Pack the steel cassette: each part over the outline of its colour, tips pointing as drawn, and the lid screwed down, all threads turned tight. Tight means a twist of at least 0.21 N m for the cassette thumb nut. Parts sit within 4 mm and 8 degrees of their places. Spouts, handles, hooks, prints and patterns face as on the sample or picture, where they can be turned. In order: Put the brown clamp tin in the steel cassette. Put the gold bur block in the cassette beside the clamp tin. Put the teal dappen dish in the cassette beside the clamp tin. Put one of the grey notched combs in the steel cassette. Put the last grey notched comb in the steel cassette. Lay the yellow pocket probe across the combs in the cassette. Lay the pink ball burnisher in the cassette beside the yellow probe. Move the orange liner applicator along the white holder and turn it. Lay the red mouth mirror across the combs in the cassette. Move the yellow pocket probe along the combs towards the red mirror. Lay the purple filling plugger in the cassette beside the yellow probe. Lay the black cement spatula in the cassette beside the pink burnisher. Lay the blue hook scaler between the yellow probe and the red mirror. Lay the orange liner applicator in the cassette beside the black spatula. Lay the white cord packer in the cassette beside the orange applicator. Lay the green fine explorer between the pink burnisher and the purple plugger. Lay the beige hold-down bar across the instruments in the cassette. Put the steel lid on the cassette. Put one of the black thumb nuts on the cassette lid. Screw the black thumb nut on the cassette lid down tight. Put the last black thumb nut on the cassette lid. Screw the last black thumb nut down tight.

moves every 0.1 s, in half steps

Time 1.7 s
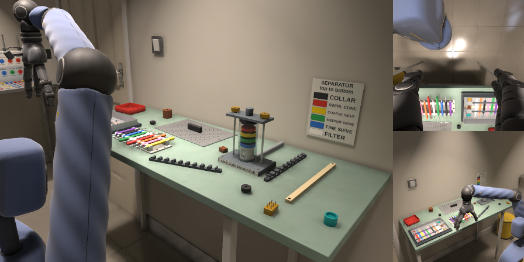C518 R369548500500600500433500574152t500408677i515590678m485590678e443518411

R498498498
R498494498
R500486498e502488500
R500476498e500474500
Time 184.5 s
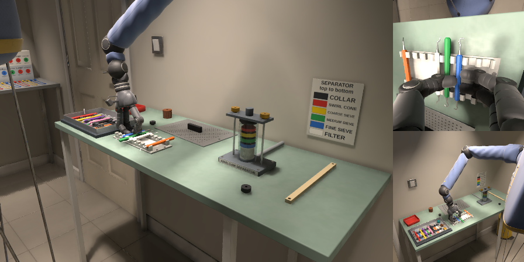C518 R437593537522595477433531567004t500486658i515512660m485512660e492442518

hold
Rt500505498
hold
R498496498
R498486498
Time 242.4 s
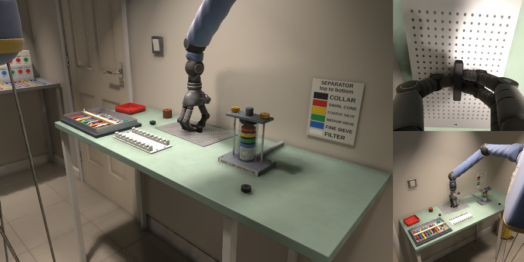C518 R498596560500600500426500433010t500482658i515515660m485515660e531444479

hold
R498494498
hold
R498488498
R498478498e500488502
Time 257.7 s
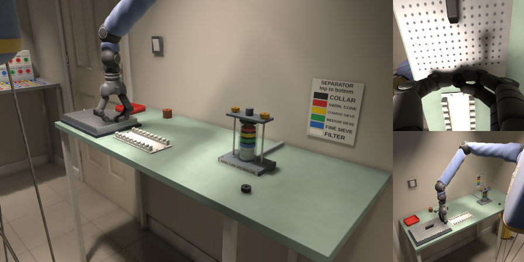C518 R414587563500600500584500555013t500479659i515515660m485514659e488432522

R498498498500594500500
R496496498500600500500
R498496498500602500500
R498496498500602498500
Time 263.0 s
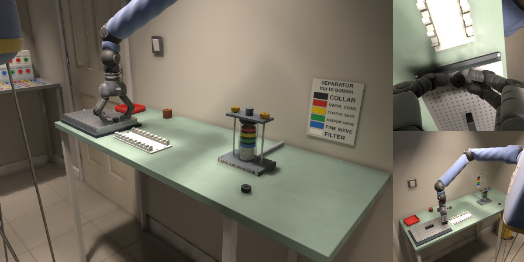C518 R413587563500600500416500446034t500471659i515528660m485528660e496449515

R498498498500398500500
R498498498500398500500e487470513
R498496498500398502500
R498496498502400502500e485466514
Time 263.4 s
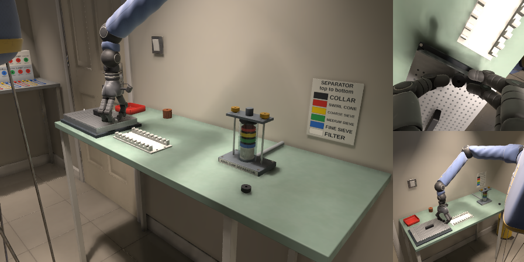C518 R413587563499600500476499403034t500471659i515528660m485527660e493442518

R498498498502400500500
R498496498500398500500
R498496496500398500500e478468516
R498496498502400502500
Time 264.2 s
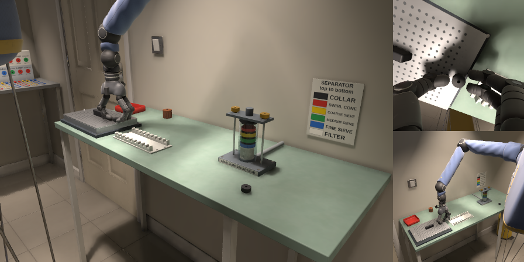C518 R413587563500600500596500471034t500471659i515528660m485527660e483426525

R500496498500398502500e469462515
R498496498500398502500
R498496498502398502500
R498498498502400500500e473476511
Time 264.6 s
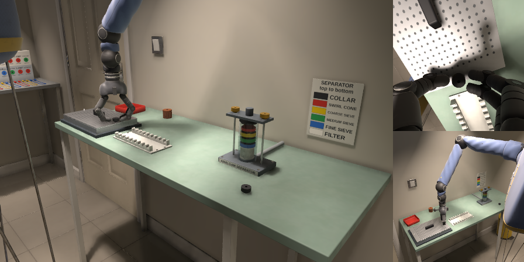C518 R413587563499600500589500545034t500471659i515528660m485528660e476417528

R498496498500416500500e500504500
R498498498500440500500e527532489
R500498498500468500500
hold
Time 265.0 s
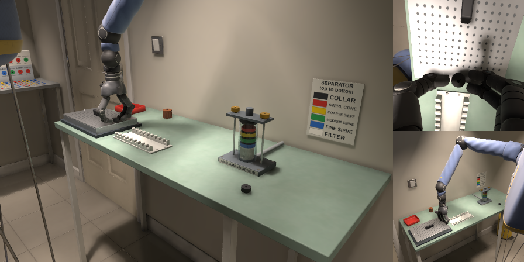C518 R414587563500600500566500575034t500471659i515528660m485528660e477419527

hold
hold
Rt500505500i500495500m500495500
hold
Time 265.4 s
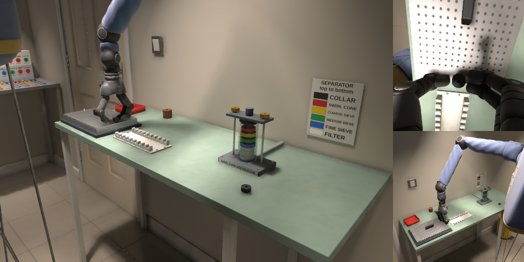C518 R413587563500600500567500575030t500473659i515526660m485525660e477419528

Ri500495500m500495500
Rt500503500i500495500m500495500
Ri500495500m500495500
Rt500498500i500495500m500495500
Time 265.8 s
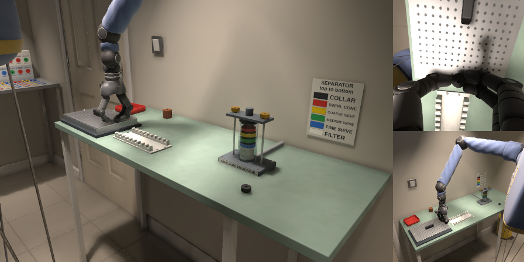C518 R413587563500600500567500575021t500476659i515519660m485519660e477419528

Ri500495500m500495500
Ri500495500m500495500
Ri500495500m500499500
Rt500503499i500499499m500499499
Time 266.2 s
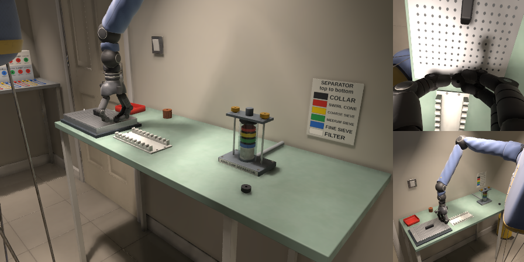C518 R414587563500600500567500575019t500474659i515515661m485516661e477419528

Rt500507498i500497498m500497498
Rt500511496i500494496m500493496
Rt500511495i500491495m500491495
Rt500508496i500493496m500493496
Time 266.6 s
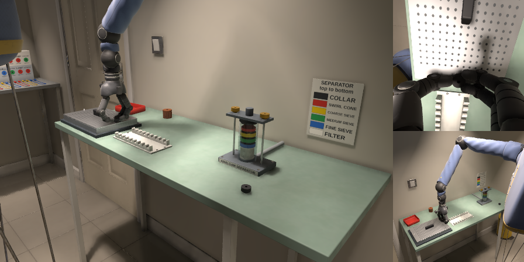C518 R413587563500600500567500575015t500478658i515515660m485515659e477419528

R498496498500508500500t500509496i500491496m500491496e519522492
R498496498500530500500m500492497e550558477
R498496498500556500500m500491496e563582467
R500496498500580500500t500511494i500490495m500489495
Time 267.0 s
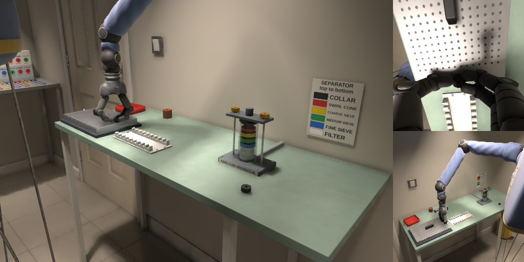C518 R413587563499600500585501552014t500478658i515515660m485515660e485428524

R500496498500596498500t500512493i500489494m500488494
R498496498500602498500m500489495
R496496498500602498500
R498496498500602498500t500512494
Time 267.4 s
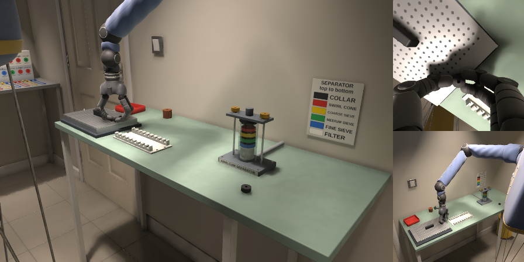C518 R414587563500600500598500480014t500479658i515514660m485515660e491438520

R498496498500602500500
R498496498500602500500e516534484
R498496498500602498500
R498496498500602498500
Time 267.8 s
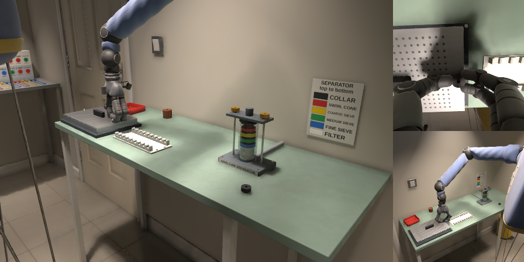C518 R414587563500600500557500418014t500478658i515514660m485515660e494446516

R498496498500602500500
R498496498500600500500e509534487
R498496498500594498500
R498496498500588498500e503518494
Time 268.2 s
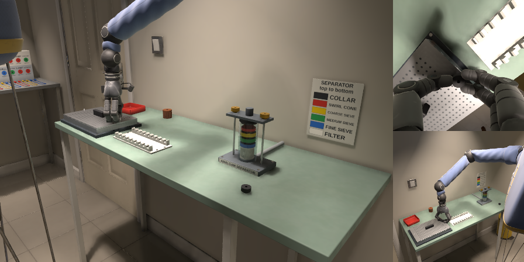C518 R414587563500600500489500401014t500478658i515514660m485515660e497453513

R496496498500590500500e502512496
R496496498500596500500
R498496498500598498500
R498496498498598498500e503530490
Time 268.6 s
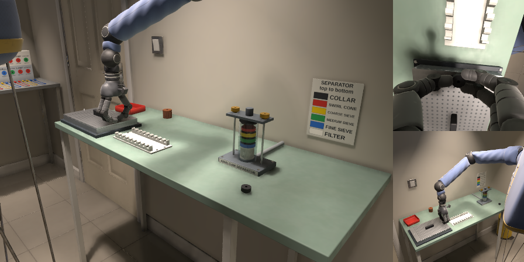C518 R414587563500600500433500426014t500478658i515514660m485515660e498457511

R498496498498598500500
R496496498500598500500e505524489
R498496498500598498500
R498496498500596498500
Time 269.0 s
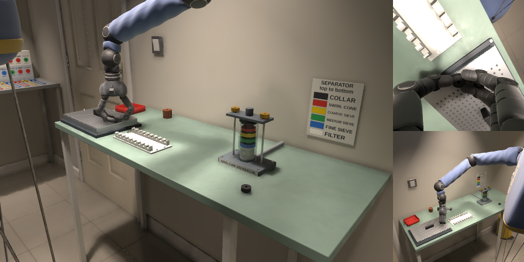C518 R414587563499600500401499489014t500478658i515514660m485514660e499462509

R496496498500596498500
R496496498500598500500e501524490
R498496498500598500500
R498496498500596500500
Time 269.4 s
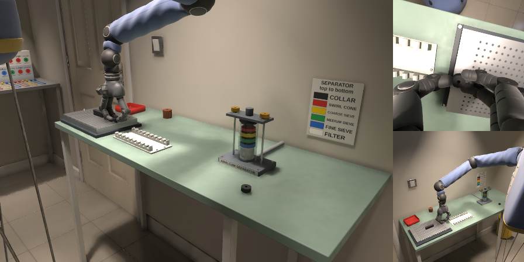C518 R414587563499600500424499565014t500478658i515514660m485514660e500468506

R498496500498596498500
R498496498498596498500e499516494
R496496500500584500500e501484506
R498496498500568500500t500510494i500492496m500491495e500456518
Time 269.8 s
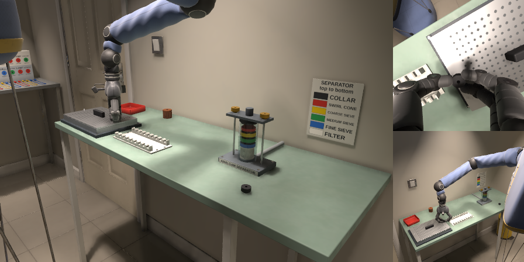C518 R414587563500600500473500596014t500478658i515514660m485514660e500470506

R498494498500540500500t500504498i500497498m500496498e498462516
R498496498500514500500t500499500i500501500m500501500
R498496498500502500500t500498500i500502500m500502500
Rt500497500i500503500m500503500
Rt500496500i500504500m500504500
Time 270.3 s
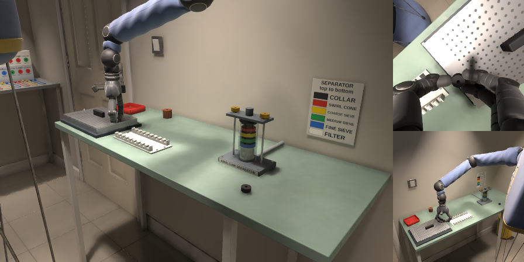C518 R414587563500600500491500600019t500475658i515517660m485517660e499465508

Rt500491500i500512500m500512500
Rt500495500
Rt500499500i500507500m500507500
hold
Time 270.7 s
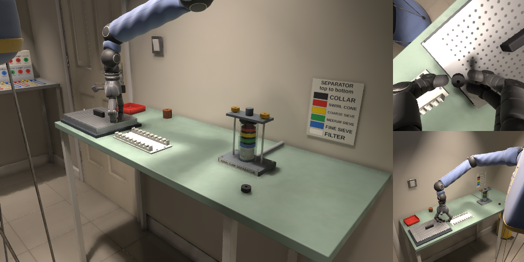C518 R413587563500600500491500600035t500470658i515527660m485528660e499465508

hold
hold
R498496498500498500500
R498496498500478500500
R498498498500452500500
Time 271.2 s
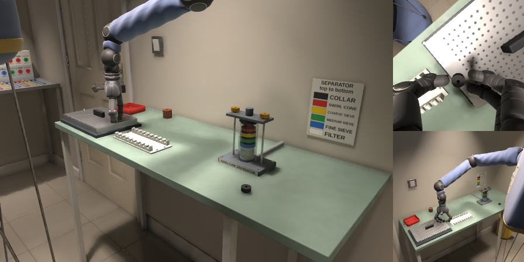C518 R414587563499600500484500599035t500471658i515528660m485528660e499465508

R498498498500428500500e495480511
R498496498502412500500
R498496498502404500500
R498498498500402500500e497474510
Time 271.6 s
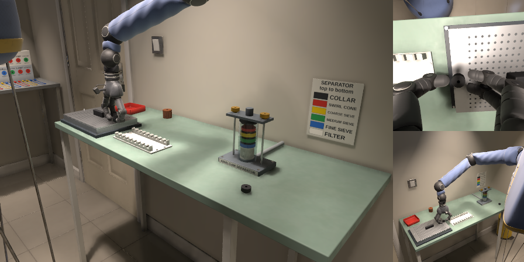C518 R413587563500600500430500572035t500471658i515528660m485528660e499460510

R498496498500402500500
R498496498500402500500e493470513
R498496498500400500500
R498496498500398502500e491470513
